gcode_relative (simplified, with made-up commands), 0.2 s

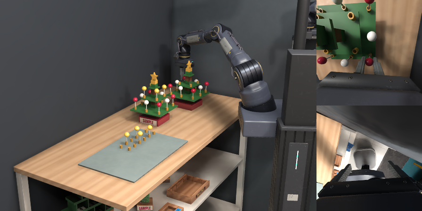R 358 -119 360, 0 0 -100, 0 -100 0, 110. L 563 513 135, -7 -2 -100, 60 80 -6, 23. Base. Camera -2098 464 962, 93 7 -35, 8 -100 0

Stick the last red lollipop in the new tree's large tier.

T2 G91 G1 X1.8 Y-0.4 Z-4.3 A1.3 B2.4 C0.0 S21.9
